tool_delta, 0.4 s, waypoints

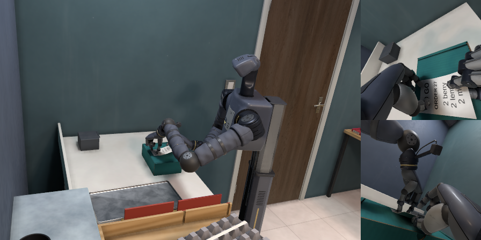R 21 826 1721, -88 42 -24, -44 -90 4, 11, tips 16 27 125, 16 62 126, 6 43 74, -10 40 66, -22 39 59. L -62 842 1691, 0 100 0, 72 1 -69, 17, tips 15 -24 124, 15 -69 125, 6 -43 74, -10 -40 66, -21 -39 60. Base. Camera 932, 4 36 93, 99 -10 0

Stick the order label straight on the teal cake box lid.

R497497486500500500499t499501499i500500500m500500500r500500500l501500499 L500500500500500500501t500500500i500500501m499500499r500500499l500500500 B500500500
